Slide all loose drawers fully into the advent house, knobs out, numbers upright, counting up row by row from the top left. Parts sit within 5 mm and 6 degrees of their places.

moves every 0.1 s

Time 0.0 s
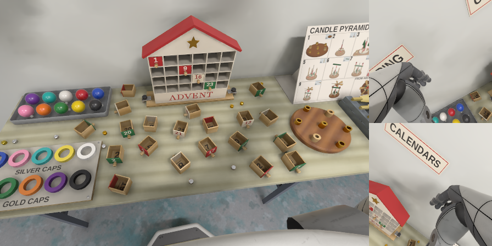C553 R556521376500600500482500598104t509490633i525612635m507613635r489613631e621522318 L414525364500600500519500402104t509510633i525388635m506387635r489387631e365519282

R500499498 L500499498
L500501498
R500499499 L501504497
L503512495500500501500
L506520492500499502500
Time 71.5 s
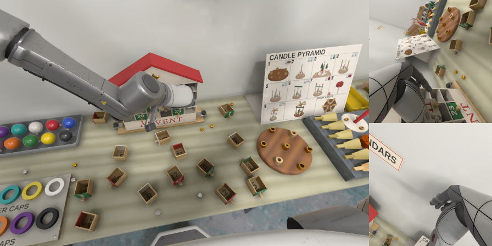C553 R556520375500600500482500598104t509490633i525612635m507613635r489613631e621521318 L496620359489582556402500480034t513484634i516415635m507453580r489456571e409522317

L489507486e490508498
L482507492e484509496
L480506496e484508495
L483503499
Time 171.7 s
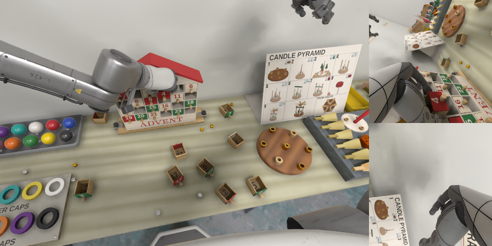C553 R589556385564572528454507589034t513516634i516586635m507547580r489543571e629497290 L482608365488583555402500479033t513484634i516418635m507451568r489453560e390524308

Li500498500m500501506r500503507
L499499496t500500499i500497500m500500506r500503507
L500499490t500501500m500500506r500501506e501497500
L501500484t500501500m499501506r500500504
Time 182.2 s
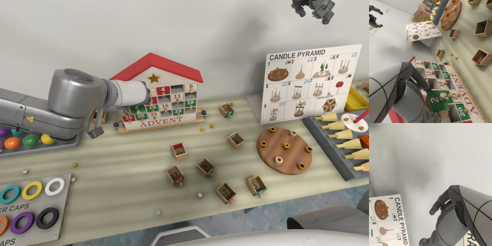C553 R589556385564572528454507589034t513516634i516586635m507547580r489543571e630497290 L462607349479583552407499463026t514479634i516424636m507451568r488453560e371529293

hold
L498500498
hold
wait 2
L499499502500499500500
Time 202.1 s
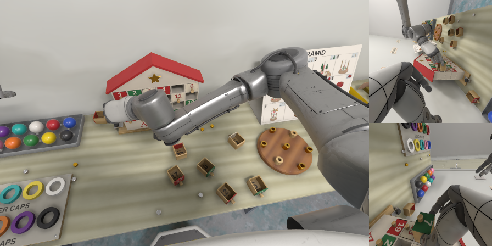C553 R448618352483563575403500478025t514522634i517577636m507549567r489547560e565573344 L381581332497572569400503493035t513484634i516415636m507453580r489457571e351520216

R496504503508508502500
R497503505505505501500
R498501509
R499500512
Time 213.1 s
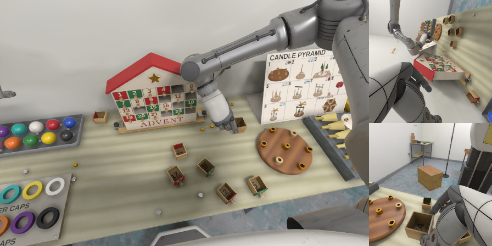C553 R542625343549587509516501401025t514521634i517576635m507549567r489547560e580539345 L381581332497572569400503493035t513484634i516415636m507453580r489457571e351520216

R482498498500470501500t501515497e472500506
R482500498499470501500e467489505
R482501499499470502500e468488504
R482501501499470502500e471490502
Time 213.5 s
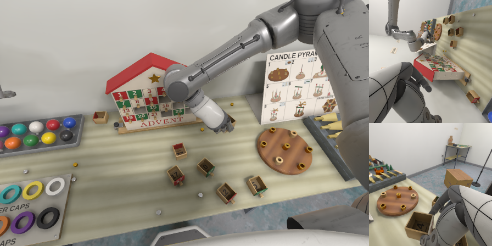C553 R533625343538588529561501420025t514521634i517576635m507549567r489547560e568536347 L381581332497572569400503493035t513484634i516415636m507453580r489457571e351520216

R483503502499470502500e472490501
R484505503499470501500e472489500
R484506505499470501500
R485509506499470501500
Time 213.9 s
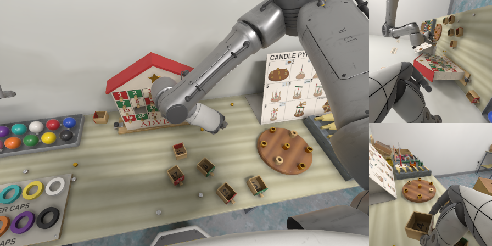C553 R525627346521589541588501453025t514521634i517576635m507549567r489547560e557532347 L381580332497572569400503493035t513484634i516415636m507453580r489457571e351520216

R486510508499470501500
R486512510498469501500
R487514512498470501500
R487515513499471501500
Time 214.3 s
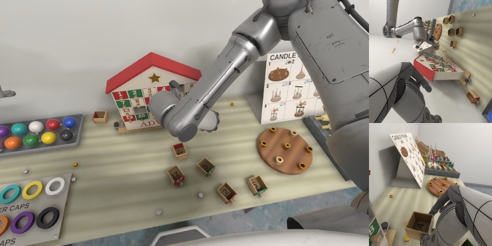C553 R518632350502590543600501494025t514521634i517576635m507549567r489547560e555535347 L381580332497572569400503493035t513484634i516415636m507453580r489457571e351520216

R488513514499474501500
R490511515499478501500
R493507515500484501500
R496504513500490501500
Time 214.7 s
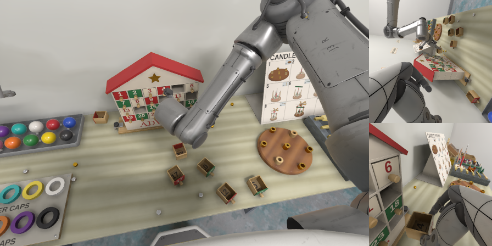C553 R512637356488591540597501526025t514521634i517576635m507549567r489547560e555537347 L381580332497572569400503493035t513484634i516415636m507453580r489457571e351520216

R499501508500495500500
hold
hold
hold
R501500502501500501500
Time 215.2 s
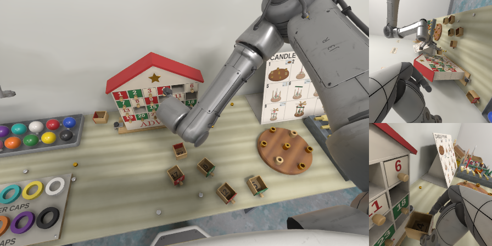C553 R512638358487591539595501530025t514521634i517576635m507549567r489547560e556536347 L381580332498572569400503493035t513484634i516415636m507453580r489457571e351520216

R500501504501500502500
R500500507
R499499509
R500499508
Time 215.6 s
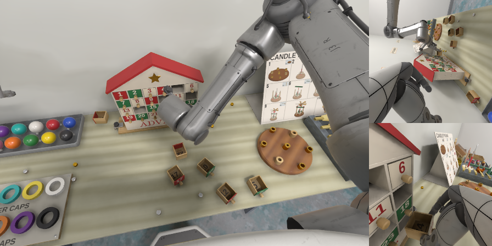C553 R511638361485591540595502530025t514521634i517576635m507549567r489547560e556536347 L381580332497572569400503493035t513484634i516415636m507453580r489457571e351520216

R500499505
R501498503500501501500
R501497502501502501500
R501499501505505501500
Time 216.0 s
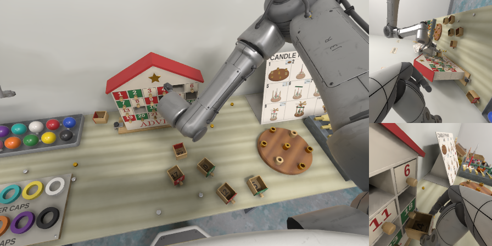C553 R511638363485590540596503529025t514521634i517576635m507549567r489547560e557536347 L381580332497572569400503493035t513484634i516415636m507453580r489457571e351520216

R499501500508508502500
R496503499509509503500
R495504499509510503500
R497503502508508502500
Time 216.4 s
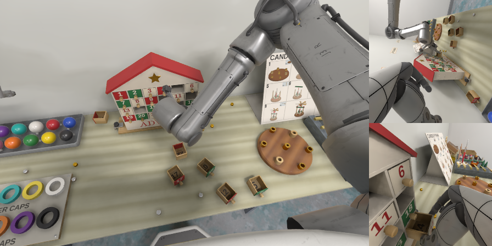C553 R510639364488585552598503517025t514521634i517576635m507549567r489547560e553541348 L381580332497572569400503493035t513484634i516415636m507453580r489457571e351520216

R498502505505505501500
R498501509
R498501511
R498500512
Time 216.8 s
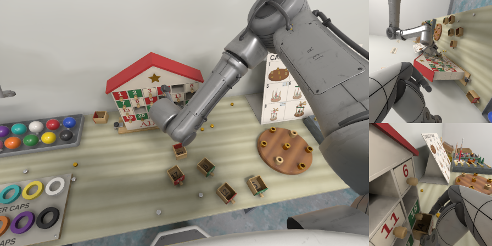C553 R508639368490582556599503513025t514521634i517577635m507549567r489547560e550542348 L381580332497572569400503493035t513484634i516415636m507453580r489457571e351520216

R499499511
R499499507
hold
hold
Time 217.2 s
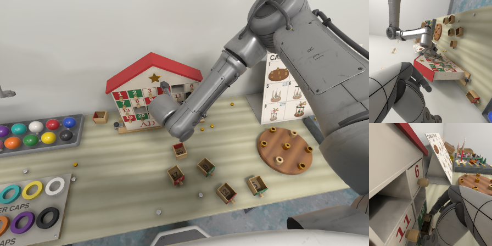C553 R508639371490582556599503513025t514521634i517577635m507549567r489547560e550542348 L381580332497572569400503493035t513484634i516415636m507453580r489457571e351520216

hold
Rt501507499i500493499
Rt500499500i500499500
Ri500501500
Rt500499500
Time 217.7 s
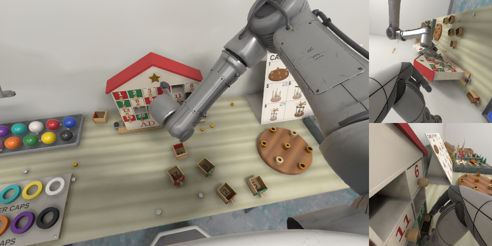C553 R508639371490582556599503513027t514520634i517578635m507549567r489547560e550542348 L381580332497572569400503493035t513484634i516415636m507453580r489457571e351520216

Rt500499500i500501500
hold
Rt499497500i500503500
Rt500498500
Rm500500501r500499501
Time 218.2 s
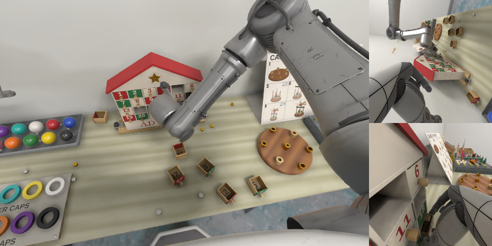C553 R508639371490582556599503513031t513518634i517582635m507549568r489547560e550542348 L381580332497572569400503493035t513484634i516415636m507453580r489457571e351520216

Ri500502500m500499506r500498505
R502499496t500498500i500503500m500498508r500497507
R503499491m500498508r500497507
R504500484i500502500m499500506r500499506
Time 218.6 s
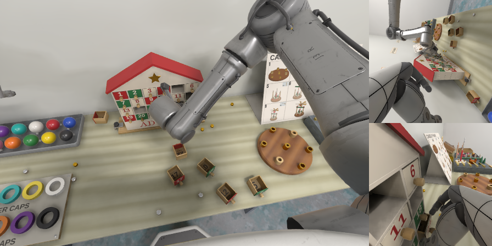C553 R508639369490582556599503513033t513516634i517585635m507546576r489543568e551542348 L381580332498572569400503493035t513484634i516415636m507453580r489457571e351520216

R506502478m499500504
R508504478m500501503
R510507483m500500502r500500501
R514508491r500500501
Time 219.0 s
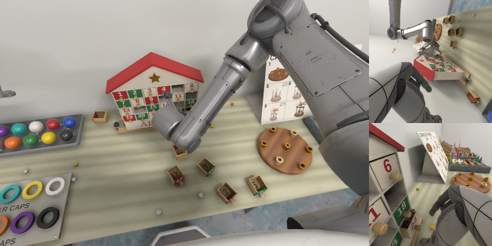C553 R511642361490582556599503513034t513516634i516585635m507547580r489543571e551544348 L381580332498572569400503493035t513484634i516415636m507453580r489457571e351520216

R518508498
R518505503
R514502505
R508500506
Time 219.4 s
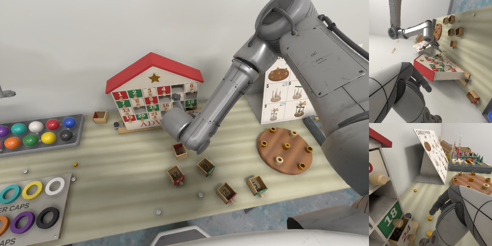C553 R517644362490582556599503513034t513516634i516585635m506547580r489544571e555545348 L381580332497572569400503493035t513484634i516415636m507453580r489457571e351520216

R503499509
R500499512
R499499512
R499499510
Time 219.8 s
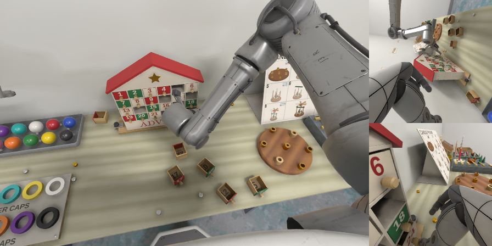C553 R517644367490582556599503513034t513516634i516585635m506547580r489544571e556544348 L381580332497572569400503493035t513484634i516415636m507453580r489457571e351520216

R499499509
R499499507
R500499503
hold
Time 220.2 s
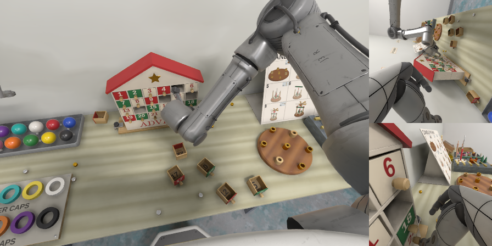C553 R516644370490582556599503513034t513516634i516585635m506547580r489544571e556544348 L381580332497572569400503493035t513484634i516415636m507453580r489457571e351520216

hold
R502498495t500498500i500503500
R503495490t500497500
R503486487
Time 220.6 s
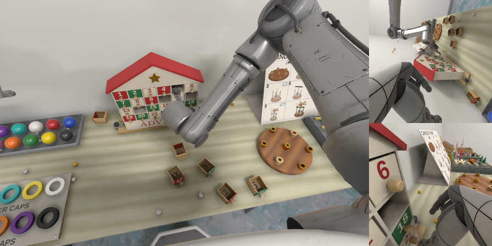C553 R517642367490582556599503513037t513514634i516588635m506547580r489544571e557543348 L381580332497572569400503493035t513484634i516415636m507453580r489457571e351520216

R503476486t500499500
R504464483
R505456480
R505451479
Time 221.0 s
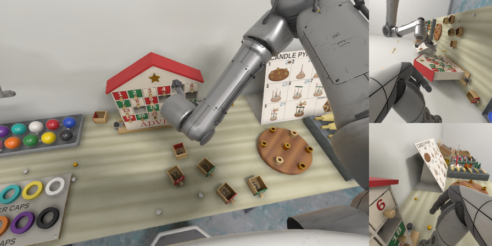C553 R518627360489582556599504513038t512513634i516588635m506547580r489544571e559533347 L381580332498572569400503493035t513484634i516415636m507453580r489457571e351520216

R505450479
R504455481
R504462483e499465491
R503470486e493464490
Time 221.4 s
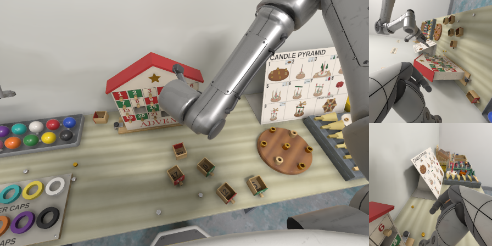C553 R519610353489582556599504513038t512513634i516588635m506547580r489544571e562519344 L381580332498572569400503493035t513484634i516415636m507453580r489457571e351520216

R502475489e493468490
R502485494e497483494
Re500496498
hold
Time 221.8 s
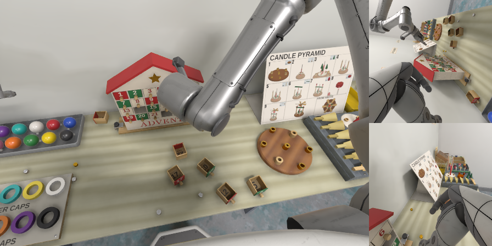C553 R520605351490582556599503513038t512513634i516588635m506547580r489544571e561510341 L381580332498572569400503493035t513484634i516415636m507453580r489457571e351520216

hold
hold
R500501499501501502500
R499505499501504507500
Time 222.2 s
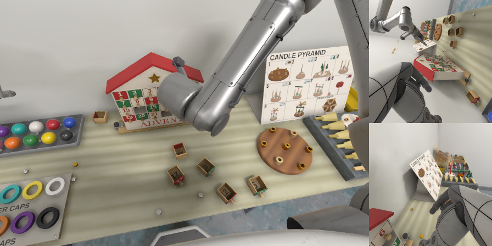C553 R519606351489582557599505512038t512513634i516588635m506547580r489544571e561510341 L381580332497572569400503493035t513484634i516415636m507453580r489457571e351520216

R499512500501508515500e514509503
R498519501500512522500e521513503
R497524500500517529500e528518503
R495528499499522535500e536524502
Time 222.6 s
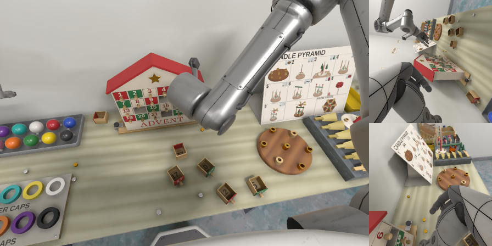C553 R517614352474575561592538493038t512513634i516588635m506547580r489544571e568516343 L381581332498572569400503493035t513484634i516415636m507453580r489457571e351520216

R494530497498526539500e542527500
R495531495495530542500e546529496
R497530492491533544500e551531491
R499527488488536544500e555532487
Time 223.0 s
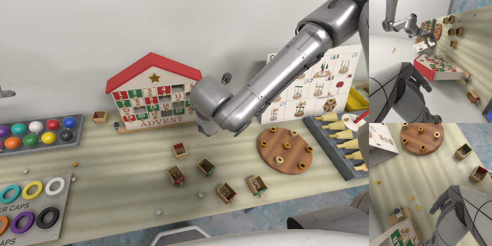C553 R514626350464561570545577455038t512513634i516588635m506547580r489544571e586527341 L381580332498572569400503493035t513484634i516415636m507453580r489457571e351520216

R501525484484537543500e556529483
R503522479480535540500e555528478
R506518474477532537500e554526473
R509514469475530533500e551523470
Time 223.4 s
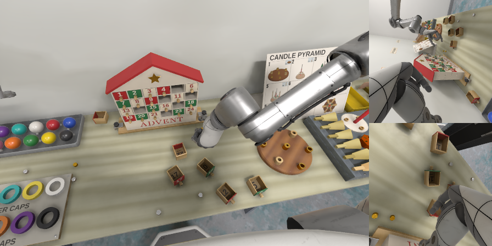C553 R515635342467563570474566429038t513513634i516588635m506547580r489544571e607539333 L381581332498572569400503493035t513484634i516415636m507453580r489457571e351520216

R512510465473526529500e546517468
R514508462473522524500e539513469
R514505461474517519500e535511470
R514503462475513515500e529507473
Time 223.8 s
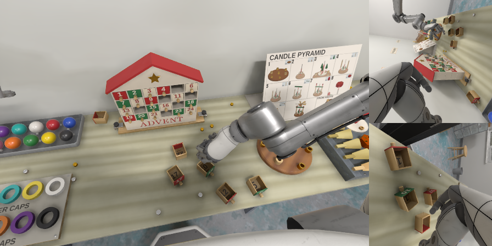C553 R520638326465576555437524426038t513513634i516588635m506547580r489544571e623545321 L381580332498572569400503493035t513484634i516415636m507453580r489457571e350520216

R513501466478510512500e523503477
R511500473483508508500e516503482
R508500480488505505500e510502488
R505499487493502503500
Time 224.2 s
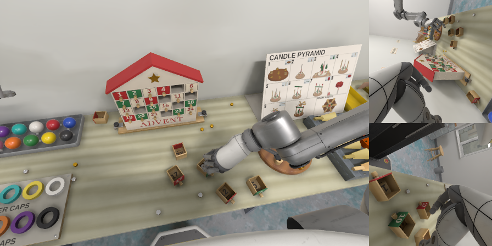C553 R523638316462583541428502430038t513513634i516588635m506547580r489544571e631547313 L381580332497572569400503493035t513484634i516415636m507453580r489457571e350520216

hold
hold
hold
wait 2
R500500499
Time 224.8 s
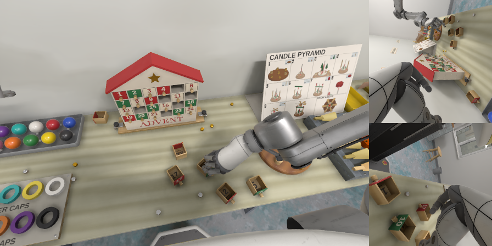C553 R524638315461583540428500430038t513513634i516588635m506547580r489544571e631547312 L381580332497572569400503493035t513484634i516415636m507453580r489457571e350520216

hold
hold
R501500499
R501506499
R501513499
